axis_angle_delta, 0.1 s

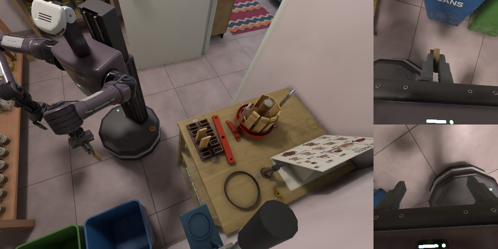R 334 -273 620, 0 0 -100, -89 -45 0, 110. L 366 117 652, 23 40 -89, 87 -50 0, 8. Base. Camera 433 703 1618, -45 -18 -87, -47 88 6

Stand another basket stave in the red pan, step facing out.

right position: 0.0 -0.1 2.0
left position: 0.0 -0.1 2.0; gripper: 0.0
base: 0.0 0.0 0.0
